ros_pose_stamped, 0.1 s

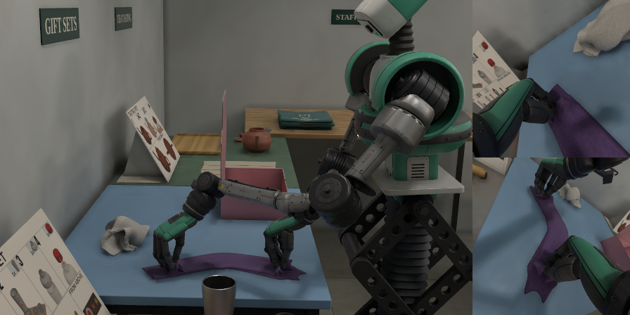R 317 136 26, -1 0 -100, 90 -44 -1, 0, tips 15 37 126, 21 50 126, 4 50 125, -12 48 122, -28 49 109. L 586 141 24, -1 1 -100, -96 -27 1, 0, tips 14 -38 126, 20 -52 126, 4 -52 126, -12 -47 122, -27 -49 109. Base. Camera 408 1597 644, 1 -97 -23, -100 -2 2
right_pose: {position: {x: 0.3169, y: 0.1356, z: 0.0256}, orientation: {x: -0.848, y: -0.530, z: 0.007, w: 0.003}}
right_gripper: {position: 0.0000}
right_thumb: {thumb_x: 0.0149, thumb_y: 0.0368, thumb_z: 0.1256}
right_index: {index_x: 0.0208, index_y: 0.0502, index_z: 0.1255}
right_middle: {middle_x: 0.0043, middle_y: 0.0505, middle_z: 0.1251}
right_ring: {ring_x: -0.0124, ring_y: 0.0476, ring_z: 0.1220}
right_little: {little_x: -0.0280, little_y: 0.0490, little_z: 0.1095}
left_pose: {position: {x: 0.5859, y: 0.1411, z: 0.0243}, orientation: {x: -0.797, y: 0.604, z: 0.006, w: 0.000}}
left_gripper: {position: 0.0000}
left_thumb: {thumb_x: 0.0142, thumb_y: -0.0379, thumb_z: 0.1256}
left_index: {index_x: 0.0202, index_y: -0.0522, index_z: 0.1261}
left_middle: {middle_x: 0.0040, middle_y: -0.0522, middle_z: 0.1259}
left_ring: {ring_x: -0.0124, ring_y: -0.0474, ring_z: 0.1219}
left_little: {little_x: -0.0275, little_y: -0.0492, little_z: 0.1094}
base: {forward: 0.0000, left: 0.0000, turn_left: 0.000}

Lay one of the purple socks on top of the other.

right_pose: {position: {x: 0.3146, y: 0.1372, z: 0.0249}, orientation: {x: -0.848, y: -0.531, z: 0.007, w: 0.003}}
right_gripper: {position: 0.0134}
right_thumb: {thumb_x: 0.0149, thumb_y: 0.0284, thumb_z: 0.1245}
right_index: {index_x: 0.0209, index_y: 0.0658, index_z: 0.1265}
right_middle: {middle_x: 0.0039, middle_y: 0.0657, middle_z: 0.1261}
right_ring: {ring_x: -0.0130, ring_y: 0.0648, ring_z: 0.1225}
right_little: {little_x: -0.0291, little_y: 0.0678, little_z: 0.1101}
left_pose: {position: {x: 0.5887, y: 0.1413, z: 0.0233}, orientation: {x: -0.797, y: 0.604, z: 0.006, w: 0.000}}
left_gripper: {position: 0.0136}
left_thumb: {thumb_x: 0.0152, thumb_y: -0.0284, thumb_z: 0.1240}
left_index: {index_x: 0.0213, index_y: -0.0652, index_z: 0.1262}
left_middle: {middle_x: 0.0040, middle_y: -0.0682, middle_z: 0.1259}
left_ring: {ring_x: -0.0130, ring_y: -0.0682, ring_z: 0.1224}
left_little: {little_x: -0.0286, little_y: -0.0684, little_z: 0.1100}
